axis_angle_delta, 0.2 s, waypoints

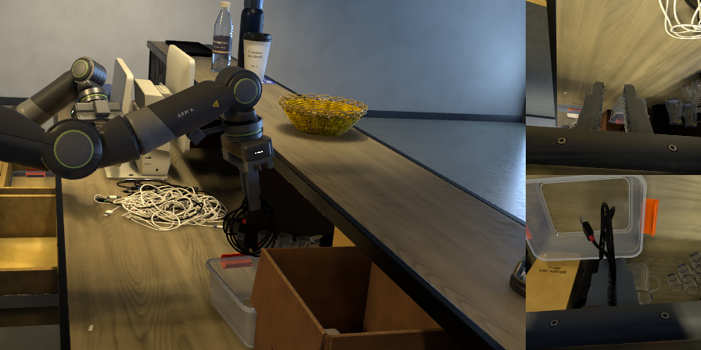R 757 -208 206, 21 0 -98, -16 99 -3, 5. L 534 249 173, 17 -62 -77, 97 26 0, 20. Camera 406 -1380 600, 29 92 -27, 96 -27 9

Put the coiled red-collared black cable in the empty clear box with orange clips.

right position: 0.8 -3.6 -0.5; rotation: -0.21 -0.22 0.95 3.7; gripper: 0.6
left position: 0.0 0.0 0.0
